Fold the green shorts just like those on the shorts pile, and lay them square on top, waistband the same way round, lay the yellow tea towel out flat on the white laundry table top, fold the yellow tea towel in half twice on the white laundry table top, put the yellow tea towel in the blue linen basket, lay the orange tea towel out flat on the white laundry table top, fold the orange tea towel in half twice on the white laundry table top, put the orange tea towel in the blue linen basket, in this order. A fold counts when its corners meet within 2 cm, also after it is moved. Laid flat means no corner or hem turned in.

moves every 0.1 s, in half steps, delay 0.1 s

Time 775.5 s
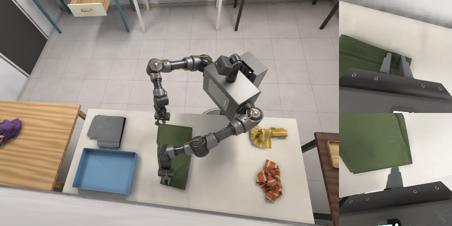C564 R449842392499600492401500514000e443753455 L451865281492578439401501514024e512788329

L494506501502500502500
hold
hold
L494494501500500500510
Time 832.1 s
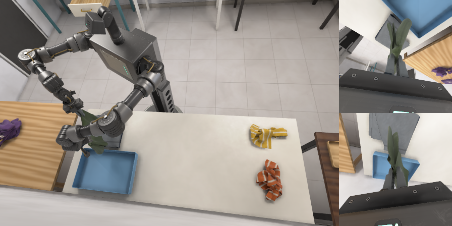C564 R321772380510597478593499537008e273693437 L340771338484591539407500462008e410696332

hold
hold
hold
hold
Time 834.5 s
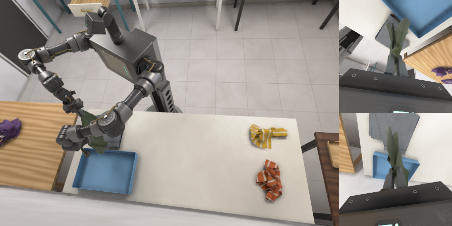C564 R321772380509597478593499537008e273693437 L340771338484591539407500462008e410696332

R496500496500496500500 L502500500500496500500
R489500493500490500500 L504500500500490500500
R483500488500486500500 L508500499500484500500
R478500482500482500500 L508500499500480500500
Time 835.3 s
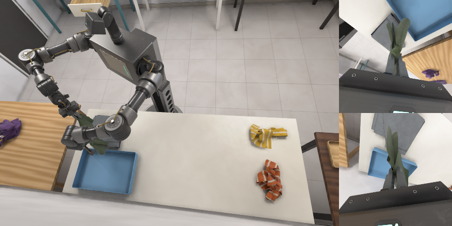C564 R315772375514597480583499556008e272695438 L342772338477591535417500445008e419700327

R480504476500478500500 L506504499500478500500
R480504476500480500500 L506504499500478500500
R480504476498478500500 L504504500500478500500
R482504476498478500500 L502504498502478500500
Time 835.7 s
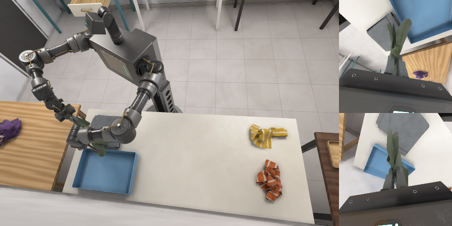C564 R310774370517597483573499568008e273695436 L343773337471591530427500432008e424703325

R481504474500478500500 L502506500502478500500
R481506472500478502500 L502506500500478500500
R483506472498478502500 L502506498498478502500
R483506472496478502500 L502508498496478502500
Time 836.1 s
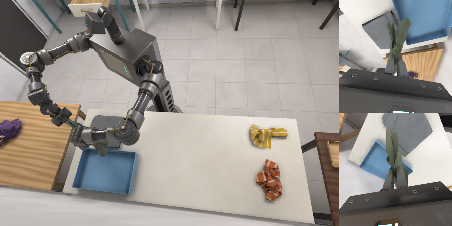C564 R306775364519597486561499579008e277695431 L343774337467591526439500421008e428706323

R483508472496478502500 L500508500496478502500
R483510472496478500500 L498508500496478500500
R485510469496478500500 L498510498496478500500
R483512468496478502500 L498512498496478502500
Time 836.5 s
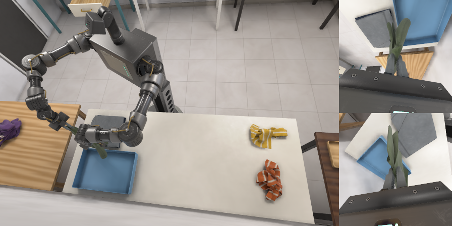C564 R302777358521597487548502588008e281696426 L343776337463591518452497412008e430709323

R484512465496478502500 L500512498498478502500
R486512465496478502500 L500512498498478502500
R486514465496478502500 L498514498496478500500
R486516465496478502500 L496516500496478500500
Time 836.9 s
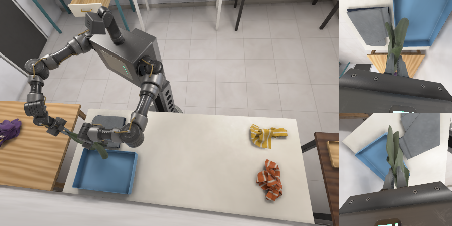C564 R299780350521597488533504594008e288698419 L343779336459591510467495406008e431712322

R484516465496478500500 L494516501496478500500e492502501
R484514463496480500500 L494514499496480502500e492504501
R489512469496482502500 L496510498496484502500
R496508476496486502500 L500510500498488500500
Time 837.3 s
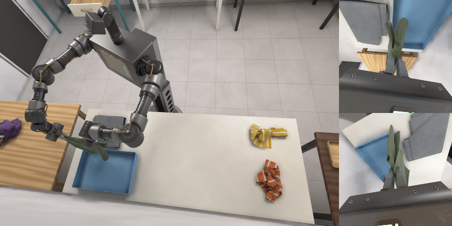C564 R296783343523597489519507598008e299702410 L341783336458591501481492402008e430713323

L500504500498492500500
R500500498
hold
hold
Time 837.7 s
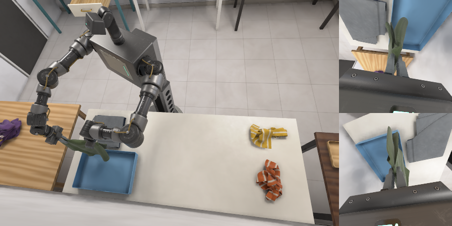C564 R296784340523597489514508599008e301703409 L341784336458591498486491401008e429714323

R500498500500498500500
hold
hold
L502498500
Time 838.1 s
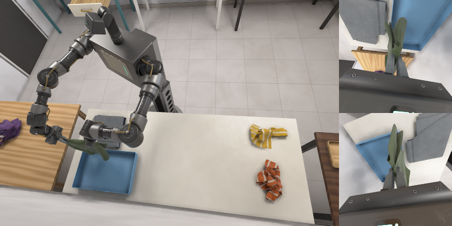C564 R295784340523597489514508599008e301703409 L341784336458591498486491401008e429714323

hold
hold
hold
hold
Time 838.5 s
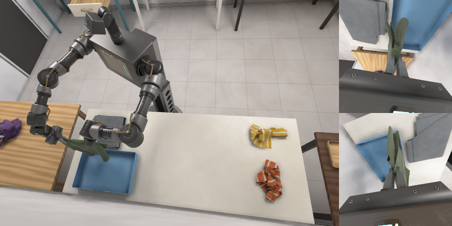C564 R295784340523597489514508599008e301703409 L341784336458591498486491401008e429714323

hold
hold
hold
hold
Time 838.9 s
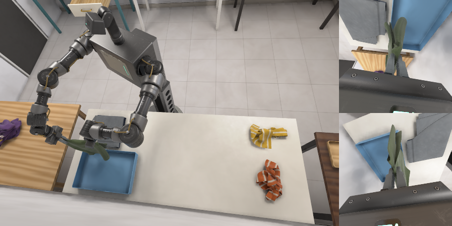C564 R295784340523597489514508599008e301703409 L341784335458591498486491401008e429714323

hold
hold
hold
hold
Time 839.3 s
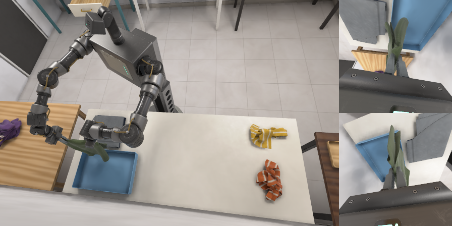C564 R295784340523597489514508599008e301703409 L341784336458591498486491401008e429714323

hold
hold
hold
hold
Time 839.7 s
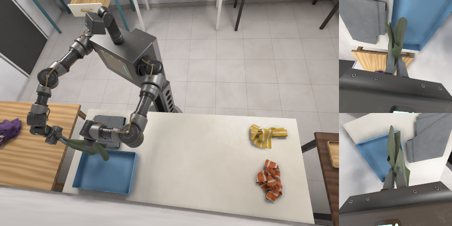C564 R295784340523597489514508599008e301703409 L341784336458591498486491401008e429714323

hold
hold
hold
hold
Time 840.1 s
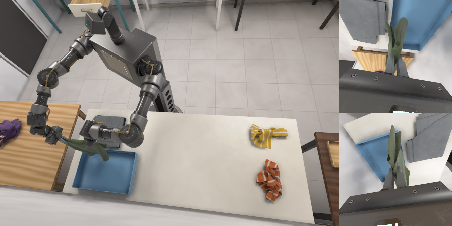C564 R295784340523597489514508599008e301703409 L341784336458591498486491401008e429714323

hold
hold
hold
hold
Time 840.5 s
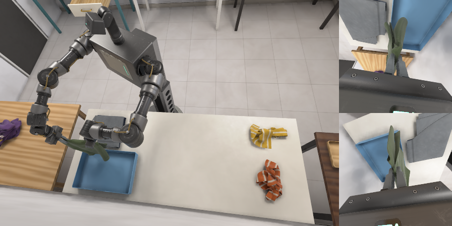C564 R295784340523597489514508599008e301703409 L341784336458591498486491401008e429714323

R500508502 L502508502
R500516502498500500500 L502518502498500500500
R500528502496500500500 L502530502496500500500
R500536502494500501500 L500536502496500500500
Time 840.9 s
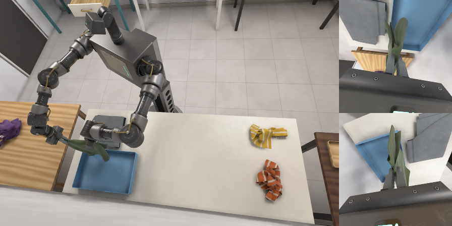C564 R296787340523597488514509599008e300705410 L342786336458590497486490401008e429716323

R500542504494500501500 L500540504494500501500
R501540506494498501500 L501540506494500501500
R501538512492498501500 L501536510492500501500
R502534516488500501500 L504536516490500501500
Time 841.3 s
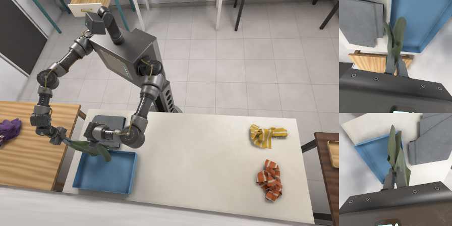C564 R296795341522596484513513598007e294710413 L341795336457590494486487402008e429722324

R502532522488500501500e446510542 L502532522488500503500
R503526526488500501500 L503528528488500501500
R503526530490500501500 L503526530488500501500
R503524530490500501500 L505526530490500501500
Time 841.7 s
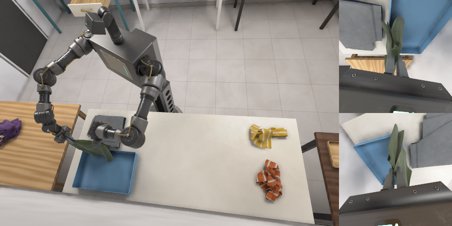C564 R296802346521595476513521597007e283713422 L342802341456589486486478403008e426726325

R503526528488500501500 L505528528490500501500e483514508
R505528526488500501500 L503528526488500501500
R502532524488500501500 L502530524488500501500
R502534522488498499500 L502534522488500501500
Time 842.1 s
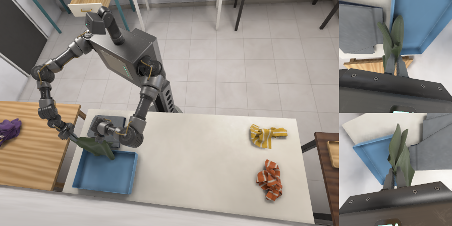C564 R297808351520593469514529595007e276717430 L343808347456587480486471405008e422730327

R502534522488498499500 L502534522488500501500
R502532522488500501500 L504532522488500501500
R503528526490500501500 L505528526490500501500
R503524530492500501500 L505526530492500501500
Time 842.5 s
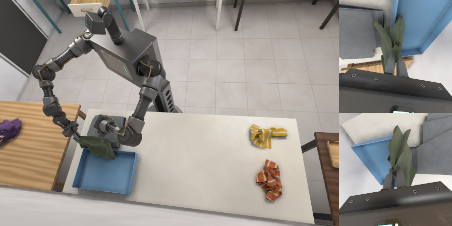C564 R297816356520590461513537592007e271723437 L343815351455585472486463408007e418737330

R505520534492500501500 L503522534494500501500
R506518538494500501500 L504518536494500501500
R504516540496500500500 L506516540
R504514538496500500500e485502528 L504514540496500500500
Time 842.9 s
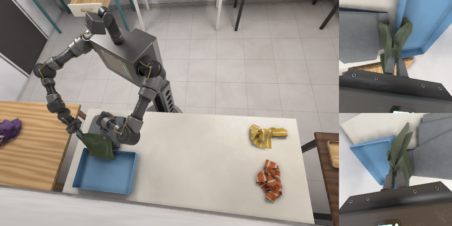C564 R298820363519588457513541590007e267726445 L344819358454583469486459410007e414741334

R504514538496500500500e485504530 L504514538496500500500
R504516538496500500500 L506518538496498500500
R506518538 L506518538e472520525
R504520538498500500500 L504520538498500500500e474518525
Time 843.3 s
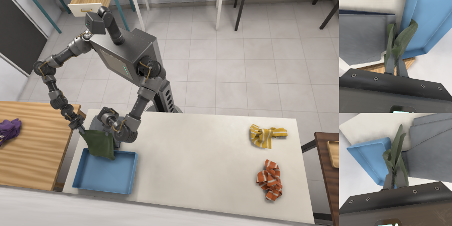C564 R299823371519587455513543589007e264728451 L345823366454582467487457411007e408746339

R504522536 L504520536e478520524
R504522536498500500500 L504522536498500500500e478526526
R503522534 L505522534e480526526
R503522534 L505522534498500500500
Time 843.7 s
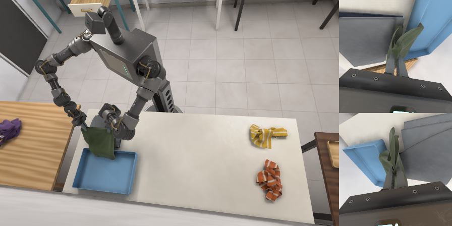C564 R300828379519587454513544589007e263731456 L346828374454582466487456411007e404751345

R505518528498498500500 L503518528
R504512520 L502514520
R501506512 L501506510
hold
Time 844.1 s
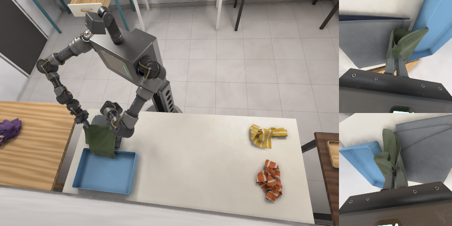C564 R300832384519587454512545589007e262734460 L346831379454582465487455412007e402754348

hold
L502500500
hold
hold
hold
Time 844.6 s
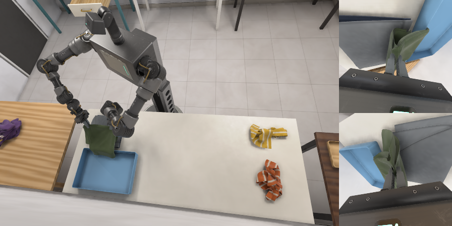C564 R300832384519587454512545589007e262734460 L346831379454582465487455412007e402754348

hold
R501502506 L501502506
R501504512 L501504514
R502506522498502500500 L502506522498500500500e476500520
R503508528 L503508528e465492528
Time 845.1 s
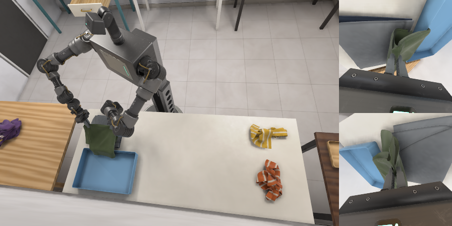C564 R300832386519586453513545588007e261734462 L347832382454582465487455412007e400755350

R503510532498500500500 L503510530498500500500e459488530
R505512532 L503512530498500500500e459490532
R505512530498500500500 L505512530e459492536
R505512528 L505512530498500500500e462494538
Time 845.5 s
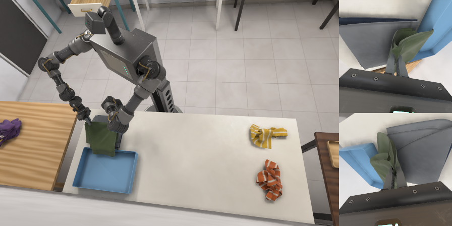C564 R301835392518586452513546588007e260736467 L347835388454581464487454412007e391753357

R503512528 L503514528e471502535
R503512528 L503514528
R503514530 L505514528
R505516530 L505514528
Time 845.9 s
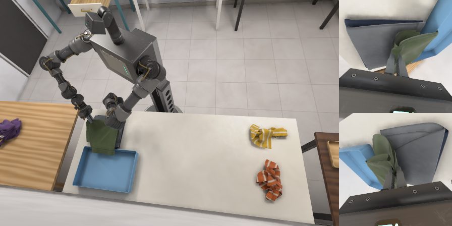C564 R302838398518586452513546588007e260738471 L348838394454581464487453413007e387755364

R505516530 L503516528
R503516526498500500500 L503516528
R503516526 L503518528
R503518526 L505520526
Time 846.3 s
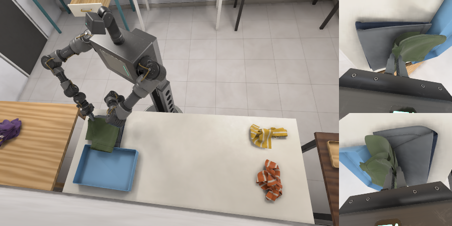C564 R302842404518586452513547588007e260741476 L348841399454581464487453413007e386759369

R504520524 L504520524
R504522524 L502520524
R502522522 L502522522e512528517
R502524520 L502524520e523536512
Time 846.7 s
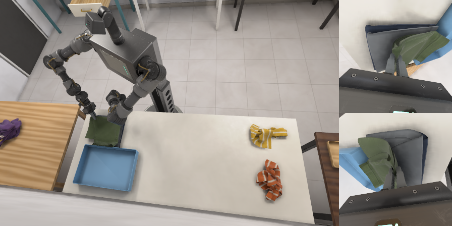C564 R303846409518586452513547588007e260744479 L349846404454581464487453413007e387764373

R502524518 L504526518e525536508
R504526518e504512502 L504526516e523530506
R501520514e504508500 L503520514e517520504
R501514508e504508502 L501514510e510512503
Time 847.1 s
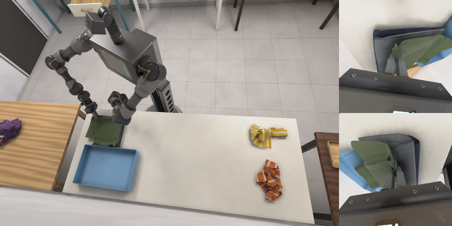C564 R303851412518586452513547587007e261746480 L349851408454581463487453413007e391770375

R501508506 L500508504
hold
hold
hold
R502502502 L502502504
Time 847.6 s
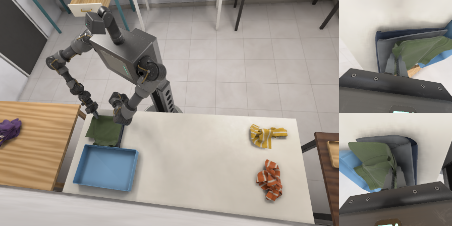C564 R303852413518586452513547587007e262747480 L349852408454581464487453413007e392771375

R505504506 L505504508e512514503
R507506511 L507506511e519520504
R507506513502500500500 L507508513e517520506
R507508513 L508508515e513518509
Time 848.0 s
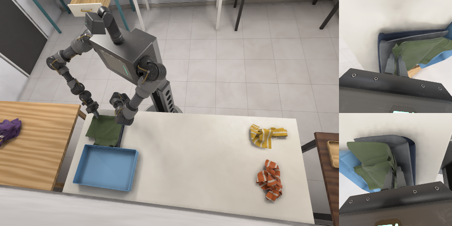C564 R304854415518586452513546588007e262748481 L350853410454581464487453413007e395774376

R507510513e503512514 L508508515e513516509
R506512516e506518521 L507510513e511512507
R505512514e506516520 L505512512e507510505
R505510512 L505510512e507508505
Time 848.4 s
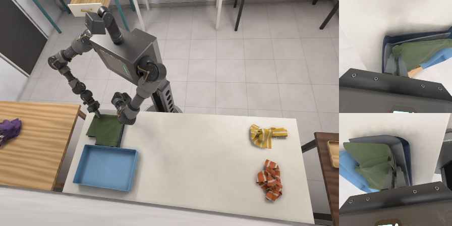C564 R306856417518586452513546588008e263751484 L351855413454581463487453413008e397777377

R503508508 L503508508e506506503
L502504504502498500500
hold
hold
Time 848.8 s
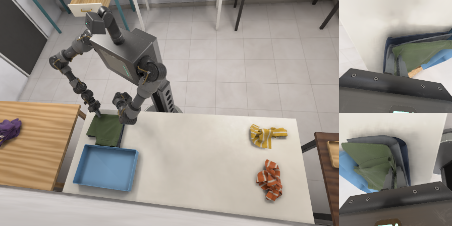C564 R306856418518586452513547587008e263752485 L352856413454581463488453413008e398778377

hold
R503498506502498500513 L500496504502502500513
R503492508502498500524 L503490506502502498524e516512496
R501482508504498500500 L503480508e534526497
R501472506504498500507 L501472508504500500521e548534499
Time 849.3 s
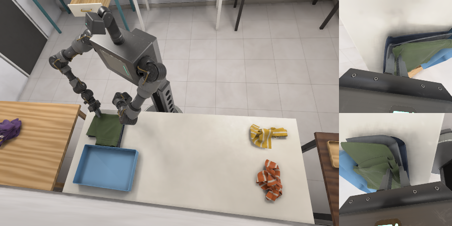C564 R306856419519586452512546588032e262750486 L352855414454581464487454412021e401781377

R501468506504500500500 L501468508e550536501
R503468508504500500500 L503470506504500500500e553540507
R503468506504500500500 L503470506506500499500e553536511
R498470502506500499500 L500470504506500501500e553534511
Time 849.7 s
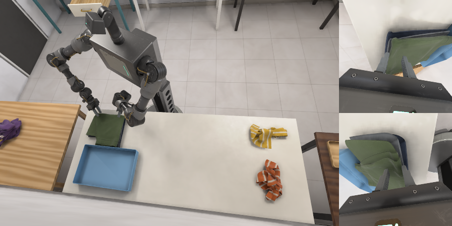C564 R306849421519587455512543589034e260745487 L352849416455583467486456411035e413789379

R496470500508500499500 L502470502506500501500e553532511
R496470498510500499500 L504470498508500499500e556530515
R494472499510500499500 L508470497510500499500e556528519
R492472497510500499500 L510470497508500501500e555526523
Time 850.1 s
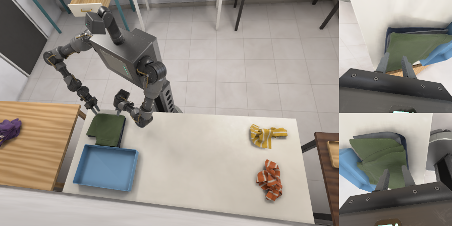C564 R305843421520590460512538592034e259740485 L353842416455585471486462409035e425796382

R490474497510500499500 L512472495508500501500e553528531
R488472497510500499500 L512472495508500499500e555528545
R486474497508500499500 L513474493508500499500e552526553
R483474494508500499500 L515474492508500499500e548524560
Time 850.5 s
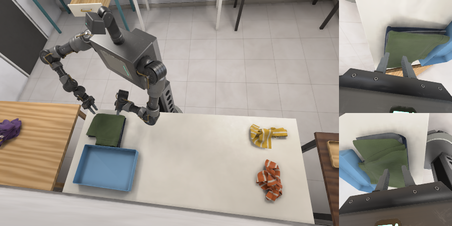C564 R303837420520592466513532594034e257734483 L355836415456587477486468406035e437802392

R483476494508500499500 L515474490508500501500e547522564
R483478492508500499500 L515476490508500501500e541518566
R487484493508500499500 L513482491e530510555
R489488493 L509488493502500500500e518506540
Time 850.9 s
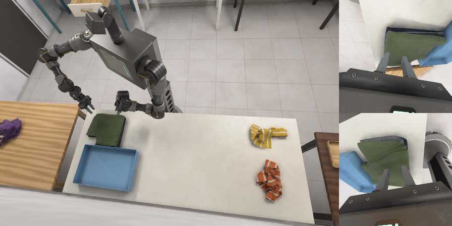C564 R299832419521593471513526596034e256729480 L358832413456588483486474405035e445806405

R494494497 L504492496e508502519
L502496498e503500506
L500500498500498500500e500498498
Le500500498
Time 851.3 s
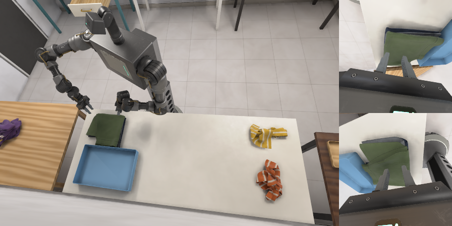C564 R298831418521594473513525596034e256729480 L359830412456588483486474404035e446806408

L500500500
hold
hold
hold
hold
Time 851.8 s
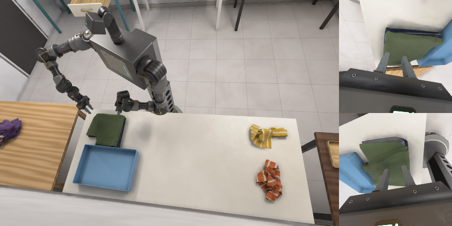C564 R298831418521594473513525596034e256729480 L359830412456588483486474404035e446806408

hold
L500500502
hold
L500500500
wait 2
L498498496500502502500
L491494493500502504500e498496476
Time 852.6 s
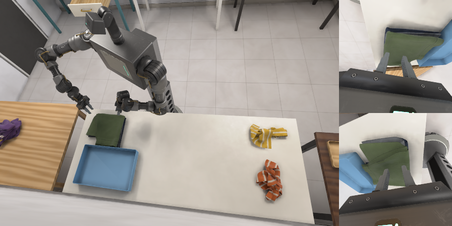C564 R298831418521594473513525596034e256729480 L359830412456588483486475404035e446806408

L486488485499502508500e496494460
L482484482499504510500e495492448
R500500500502500500500 L480480476497506512500e496490436
L477476472497506514500e492484422
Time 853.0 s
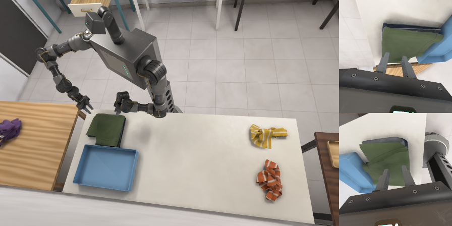C564 R298831418521594473513525596034e256728479 L356828409450585483485473405035e445805397

L479472468500508516500e493476410
L480470464500510516500e494466400
L484468459499510514500e495458390
L488468457501510514500e497448386
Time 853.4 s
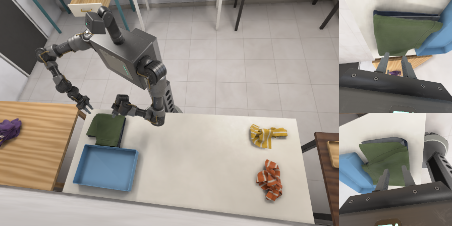C564 R298831418521594473513524596034e256728479 L351822402440579485483470406035e443798377

L493466454503512512500e498434382
L503466449503512508500e502422379
L511466445505510506500e508410383
L518468440506508501500e515402386
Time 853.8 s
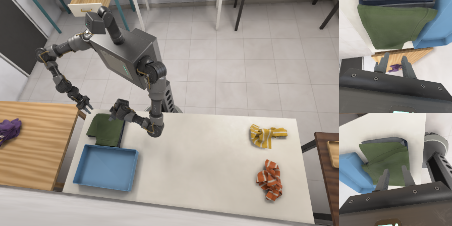C564 R298831418521594473513524596034e256728479 L351815392434574491478470407035e444782352

L526468437508508499500e520394398
L532464437508504497500e525386407
L540462436510500495500e530382419
L544460435509498493500e537380430
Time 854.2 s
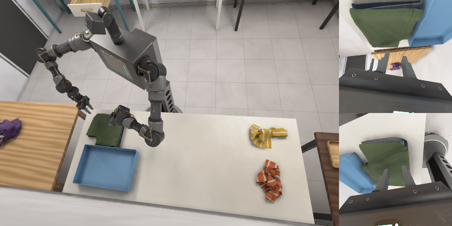C564 R298831418521594473513524596034e256728479 L356808379434575498475475407035e449759332

L548460439511496491500e543384444
L549458443511494491500e544390457
L549458449511492491500e545398467
L550458455513490493500e552406477
